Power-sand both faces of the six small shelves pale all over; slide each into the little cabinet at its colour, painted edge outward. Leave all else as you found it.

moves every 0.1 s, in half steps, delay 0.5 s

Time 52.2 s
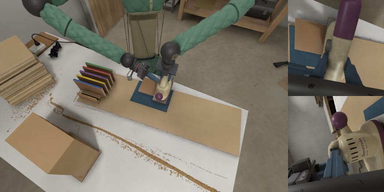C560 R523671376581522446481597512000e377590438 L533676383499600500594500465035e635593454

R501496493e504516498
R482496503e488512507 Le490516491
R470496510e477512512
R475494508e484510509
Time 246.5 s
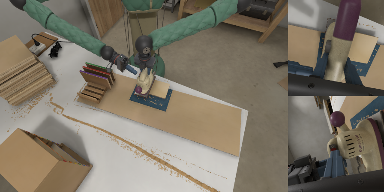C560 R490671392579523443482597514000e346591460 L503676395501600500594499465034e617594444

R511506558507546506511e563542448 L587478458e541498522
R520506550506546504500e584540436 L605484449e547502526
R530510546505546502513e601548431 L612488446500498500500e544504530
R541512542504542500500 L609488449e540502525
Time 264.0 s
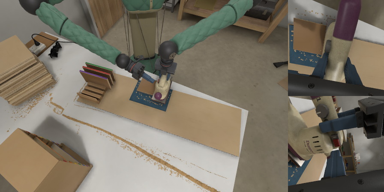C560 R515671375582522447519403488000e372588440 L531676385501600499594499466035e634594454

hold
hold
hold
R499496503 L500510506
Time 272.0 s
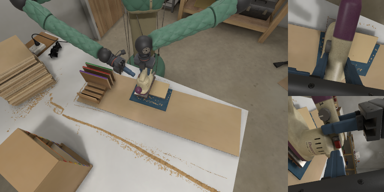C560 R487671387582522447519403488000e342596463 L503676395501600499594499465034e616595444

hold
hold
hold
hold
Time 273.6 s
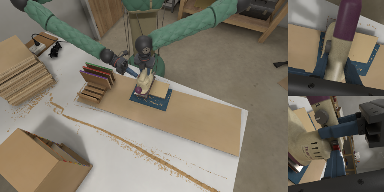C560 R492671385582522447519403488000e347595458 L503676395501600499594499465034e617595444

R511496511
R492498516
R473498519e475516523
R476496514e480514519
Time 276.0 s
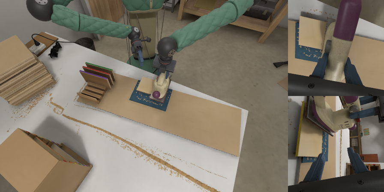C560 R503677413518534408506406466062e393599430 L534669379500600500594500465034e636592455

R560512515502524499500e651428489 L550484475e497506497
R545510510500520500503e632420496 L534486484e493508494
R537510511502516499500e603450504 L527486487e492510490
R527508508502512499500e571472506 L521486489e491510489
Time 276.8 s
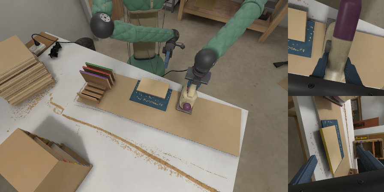C560 R539688420472536411489407466090e457606423 L570669362500600500594500466034e646592462

hold
hold
hold
R496498502
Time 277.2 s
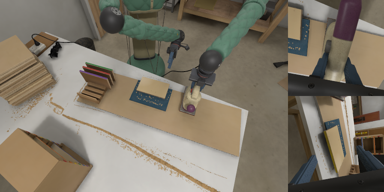C560 R543690420468537413487407465090e462604424 L573669361500600500594500466034e646592462

L496486502
hold
hold
hold
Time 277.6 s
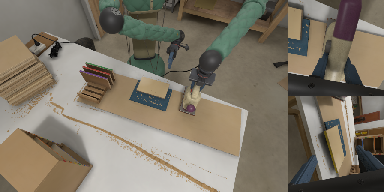C560 R543689421468537413487407465090e462604424 L573669361500600500594500466034e647592463

hold
L497488503
R494498500e503500501
R483504496e512480502
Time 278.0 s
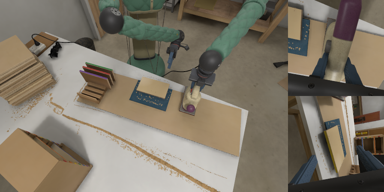C560 R542690420468537413487407465090e462604424 L572669361500600500594500466034e646592462

R469512487496500502500e506468500
R448522473494500502500e486484497
R431528463494502500500e465498495
R425534459494500500500e455510495 Le487516490
R432526454494500502500
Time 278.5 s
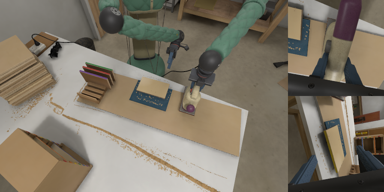C560 R541690420468537413487407465090e463601424 L572669361500600500594500466034e646591462

R447520455496500502500
R464512454498500501500e460516497
R475500454e462514498
R478500455e471508499
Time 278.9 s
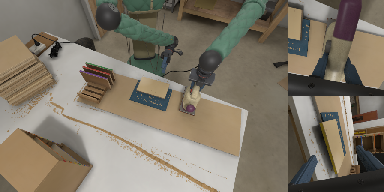C560 R529696412468533411488406469090e456599423 L572669361500600500594500466034e646592462

R483496464
R488500477
R495496489
R497498499
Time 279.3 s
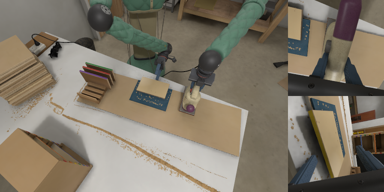C560 R520700402467531411489405471090e448600422 L572669361500600500594500466034e647592463

hold
R499496503500500500483
hold
hold
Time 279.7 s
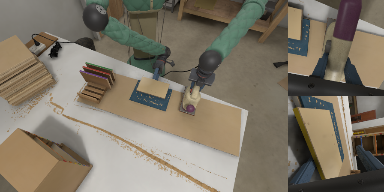C560 R518700396467531411489405471090e445598422 L572669361500600500594500466034e647592463

hold
R497494503499500498463
hold
R499492503500500500460
R499492503500500500464
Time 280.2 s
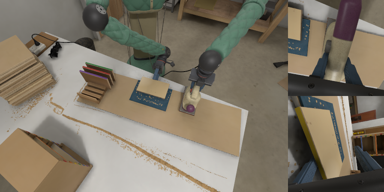C560 R518700396467531411489405471073e445598422 L572669361500600500594500466034e647592463

hold
hold
hold
hold
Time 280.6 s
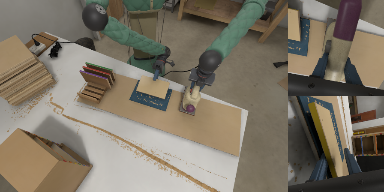C560 R518700396467531411489405471015e445598422 L572669361500600500594500466034e647592463

R497494503498500501500
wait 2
R498474501
R494454496
R476442477496502502500
R453442454494504502500
R434450432491506504500
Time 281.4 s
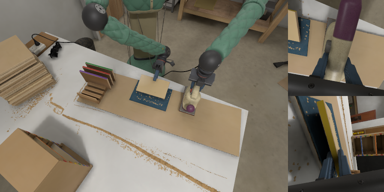C560 R518699396467531411489405471011e444597422 L572669361500600500594500466034e647592463

R420456414489506505500
R415462407489506505500
R413460403489508505500
R417460406489508505500e438510506
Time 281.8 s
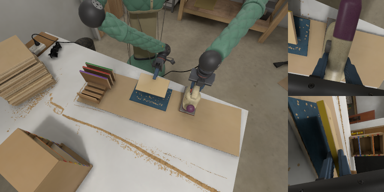C560 R515691392466530411489405472011e439589422 L572669361500600500594500466034e647592463

R415460407488508507500e423530507
R410464407488506507500e418544510
R412462406489506505500e439528510
R412462406489506505500e442536511
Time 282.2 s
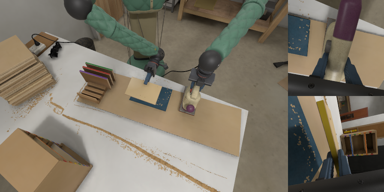C560 R498682373462523411491403479011e426580423 L572669361500600500594500466034e647592463

R418460408489506505500e456534509
R413462408487508505500e474522506
R418462408487508505500e486520503
R425462416489506505500e476538505
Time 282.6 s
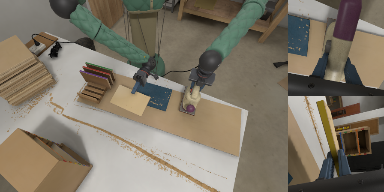C560 R480675353456514411494401487011e409584426 L572669361500600500594500466034e647592463

R436472433493504503500e482544503
R452480457494502502500 L497486503
R475486476496502502500
R491492493
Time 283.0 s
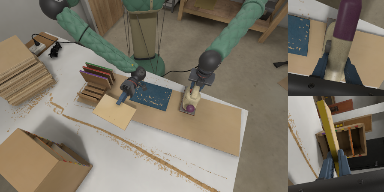C560 R463668332451506413497400495011e400586428 L572669361500600500594500466034e647593463

R498496501498500501500
hold
hold
hold
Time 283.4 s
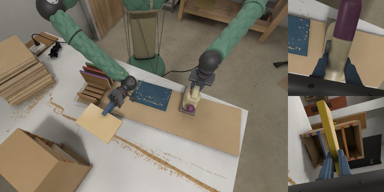C560 R451663319448501414499400499011e395589430 L572669361500600500594500466034e647592463

hold
R485496500
R468496496498498501500
R441496487498496501500
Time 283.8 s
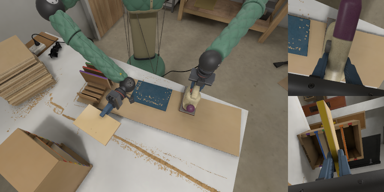C560 R450663318448500415499400500011e395589430 L572669361500600500594500466034e647592463

R417498482498496501500
R405500478498494501500e444540523
R404500476498494501500e445542524
R415502472 Le481504484
R438498469498498501500
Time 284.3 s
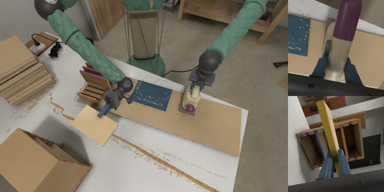C560 R444663316449500414500400500011e391589431 L572669361500600500594500466034e647592463

R460500471501498502500
R474502474
R489498483
R496496495
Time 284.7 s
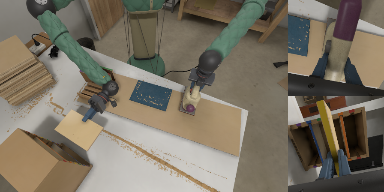C560 R425664310452500412500400501011e378592437 L572669361500600500594500466034e647592463

hold
hold
R499496503
hold
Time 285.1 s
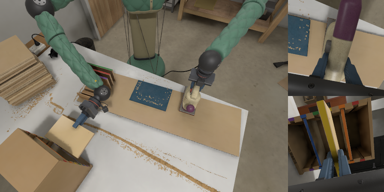C560 R419665304453500412500400500011e377593437 L572669361500600500594500466034e647592463

hold
R500496500497500499500
R497496497
R493496494
R493496494
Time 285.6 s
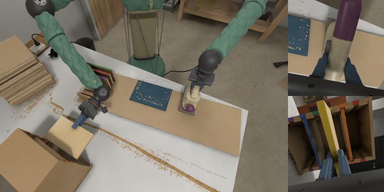C560 R418665304453500412500400500011e377594437 L572669361500600500594500466034e647592463

R492494497
R490494497
R491494495500502500500
R497496493500504500500
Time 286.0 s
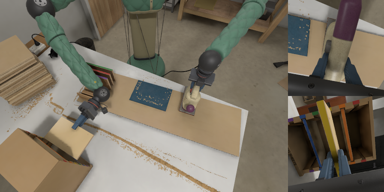C560 R418666303453500412500400500011e378594437 L572669361500600500594500466034e647592463

R500496494498504501500
R500496494498504501500
R500494494499504498500
R500494494499504498500
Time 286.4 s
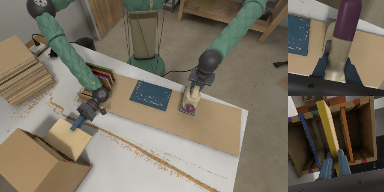C560 R417665302453500412500400500011e378595437 L572669361500600500594500466034e647592463

R499494498
hold
hold
hold
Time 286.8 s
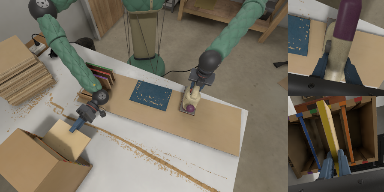C560 R416666300450499413500400501011e381596435 L572669361500600500594500466034e647592463

hold
R501494502
hold
hold
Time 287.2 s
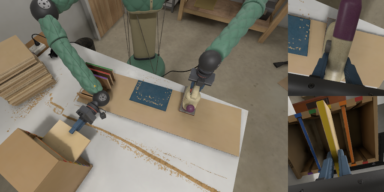C560 R416666299449500414500400501011e381596435 L572669361500600500594500466034e647592463

R494494491
R487494479
R481494469
R478494461498500501500
R472496453
R469496450
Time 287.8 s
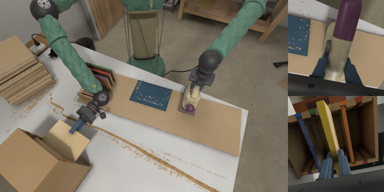C560 R416665299449500414499400500011e382596435 L572669361500600500594500466034e647592463

R468494448
R470494452
R475494460
R482494473
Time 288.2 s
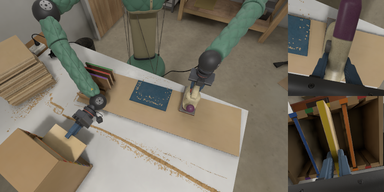C560 R412665291449500414499400500011e385599433 L572669361500600500594500466034e647592463

R487494479
R493494488
hold
R501494502500502500510
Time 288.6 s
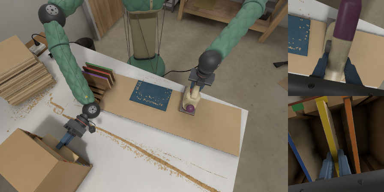C560 R405666281449500414500400501011e389602432 L572669361500600500594500466034e647592463

R501494502500502500509
hold
hold
R498498505500500500505
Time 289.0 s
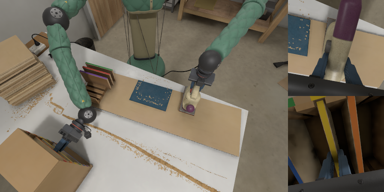C560 R402666275449500414500400501011e392605431 L572669361500600500594500466034e647592463

hold
hold
hold
hold
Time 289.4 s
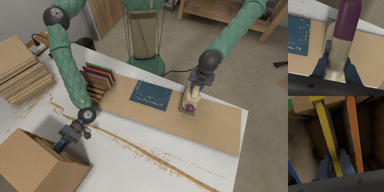C560 R403665275448500414500400500020e393605430 L572669361500600500594500466034e647592463

hold
hold
R507496517e530516490
R517494532
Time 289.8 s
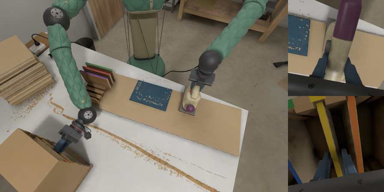C560 R402665275449500414499400500025e393605430 L572669361500600500594500466034e647592463

R527488552498500496500
R533484566499502487503
R536470583499506461500
R533458597500514435510
R515464612499526416500
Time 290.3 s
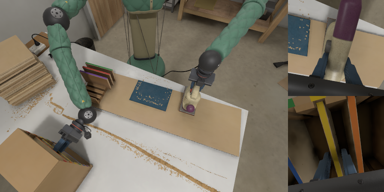C560 R403666276449500414500400500025e392604431 L572669361500600500594500466034e647592463

R502482622498536410510e431506539
R494492630498542404500e427514545
R496494629498544406510e426522552
R496496633498546404500e421532560
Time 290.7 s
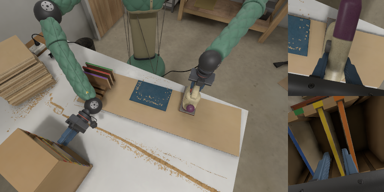C560 R411661292447510416480402501037e377595437 L572669361500600500594500466034e647591463

R499492630498546404508e421530566
R499490630497550406500e423532572
R501488629499554412504e432530571
R499490626504562425500e448520558
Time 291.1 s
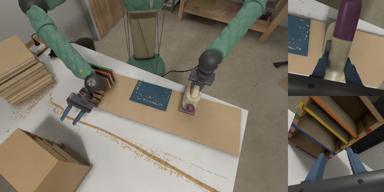C560 R412658317445545430426434515057e358595449 L572669361500600500594500466034e647592463

R495488627510574435500
R494488623517584446500
R492486624524592452500
R492486624528592456500e481502527
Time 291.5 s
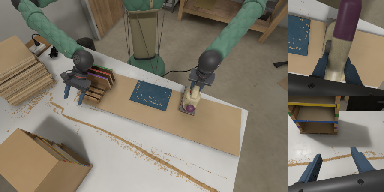C560 R412657341463573442410486541066e343599463 L572669361500600500594500466034e647591463

R494484623528592458500
R496484607524582464500
R498486591522570469500
R500488563515548479500
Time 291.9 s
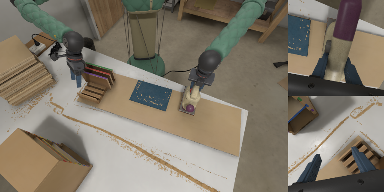C560 R411655370478591465452521585070e330602478 L572669361500600500594500466034e647592463

R502492538510528487500
R502494516506514493500
hold
hold
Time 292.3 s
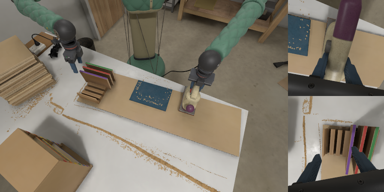C560 R409653394492599492516509598070e323602489 L572669361500600500594500466034e647592463

hold
hold
hold
hold
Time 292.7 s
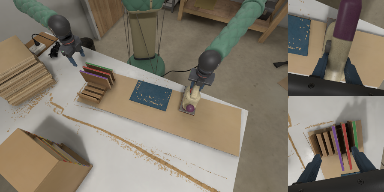C560 R409652400500600500535500594070e321602492 L572669361500600500594500466034e647592463

R503496503
hold
hold
hold
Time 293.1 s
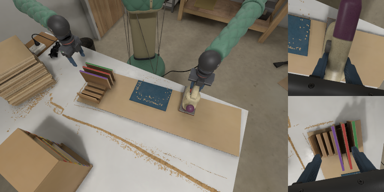C560 R409652400500600500535500594070e321602493 L572669361500600500594500466034e647592463

R509508501498500501493
R516524498498500501474
R531550492
R540568486500500500462e532526450
R544576486e534528450
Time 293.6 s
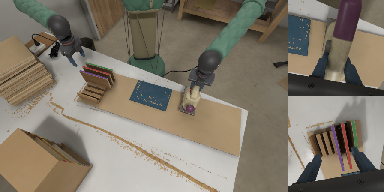C560 R409652400500600500535500594070e321602492 L572669361500600500594500466034e647592463

R539574489500500500497
R528564495
R514554498
R507544501
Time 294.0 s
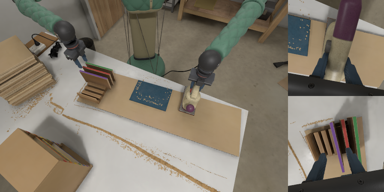C560 R415662398500600500535500594028e324606488 L572669361500600500594500466034e647592463

R503538503498500501497
R501526502
R501514502
hold
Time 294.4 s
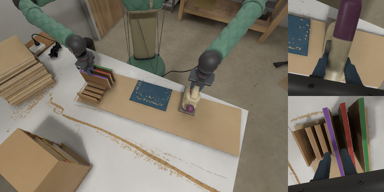C560 R420677396500600500535500594025e328611483 L572669361500600500594500466034e647592463

hold
R501496502500500500478
hold
hold
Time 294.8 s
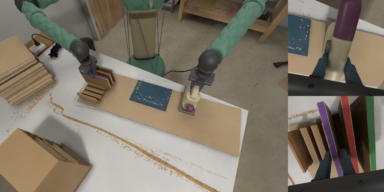C560 R421684396500600499535501594022e328613482 L572669361500600500594500466034e647592463

hold
hold
hold
R502476504
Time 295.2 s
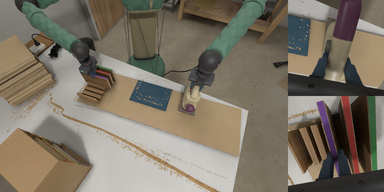C560 R421684396500600500535500594011e328613482 L572669361500600500594500466034e647592463

R502454504
R501426502e506478487
R506408504e507472484
R519402505494500502500e513476478
R538412508485500506500e518482471
R569422511472500511500e527488459
R595434516462500513500e541488442
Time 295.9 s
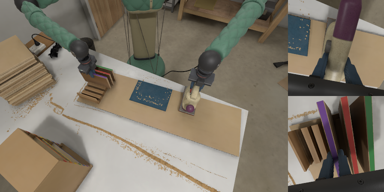C560 R420679396500600500535500594011e328611483 L572669361500600500594500466034e647592463

R613446517457498515500
R616460515455498516500
R619482510453500517500
R621500507451500518500
